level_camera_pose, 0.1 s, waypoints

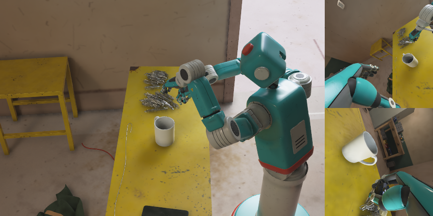R 51 1237 1477, -21 97 15, -94 -16 -29, 5, tips 11 23 81, 15 38 82, 4 38 82, -6 27 39, -14 27 36. L 21 960 1179, 0 100 0, 67 0 -74, 63, tips 10 8 81, 14 -69 82, 3 -70 83, -8 -70 80, -19 -69 68. Camera 1857, -2 65 76, 100 2 0
R513809619479597515406484471005t500500500i500500500m500500500r500500500l500500500 L505740545500600500567500426063t500500500i500500500m500500500r500500500l500500500

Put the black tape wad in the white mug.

R507802606480597515405485471000t500503499m500498499r500499500
